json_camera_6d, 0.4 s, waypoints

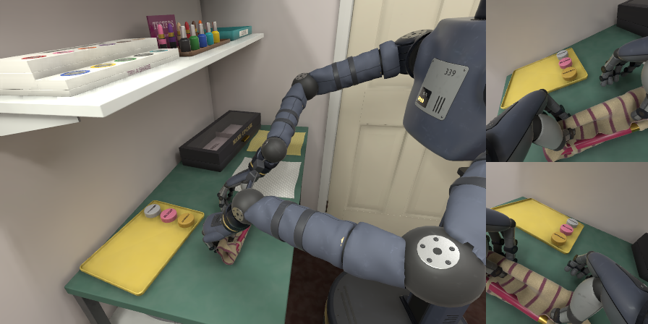R -22 146 806, -4 97 24, -95 -11 29, 70, tips 15 3 124, 21 88 126, 4 88 125, -13 89 122, -29 88 110. L -46 208 709, 19 68 70, 95 5 -30, 1, tips 15 -36 123, 20 -50 126, 4 -53 124, -13 -47 122, -28 -49 110. Base. Camera 1021, -6 -86 -50
{"right": {"position": [-0.022, 0.146, 0.806], "rotation": [-0.307, 0.215, -0.927, -0.951, -0.109, 0.289], "gripper": 0.070, "thumb": [0.015, 0.003, 0.124], "index": [0.021, 0.088, 0.126], "middle": [0.004, 0.088, 0.125], "ring": [-0.013, 0.089, 0.122], "little": [-0.029, 0.088, 0.110]}, "left": {"position": [-0.046, 0.208, 0.709], "rotation": [0.244, -0.727, 0.642, 0.952, 0.051, -0.303], "gripper": 0.001, "thumb": [0.015, -0.036, 0.123], "index": [0.020, -0.050, 0.126], "middle": [0.004, -0.053, 0.124], "ring": [-0.013, -0.047, 0.122], "little": [-0.028, -0.049, 0.110]}, "base": [0.000, 0.000, 0.000]}

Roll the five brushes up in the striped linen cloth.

{"right": {"position": [-0.022, 0.136, 0.796], "rotation": [-0.318, 0.174, -0.932, -0.935, -0.219, 0.278], "gripper": 0.077, "thumb": [0.014, -0.003, 0.123], "index": [0.021, 0.089, 0.125], "middle": [0.004, 0.090, 0.125], "ring": [-0.013, 0.090, 0.122], "little": [-0.027, 0.091, 0.109]}, "left": {"position": [-0.047, 0.208, 0.709], "rotation": [0.244, -0.727, 0.642, 0.952, 0.053, -0.303], "gripper": 0.000, "thumb": [0.017, -0.052, 0.118], "index": [0.020, -0.039, 0.121], "middle": [0.004, -0.051, 0.123], "ring": [-0.013, -0.047, 0.122], "little": [-0.027, -0.049, 0.110]}, "base": [0.000, 0.000, 0.000]}
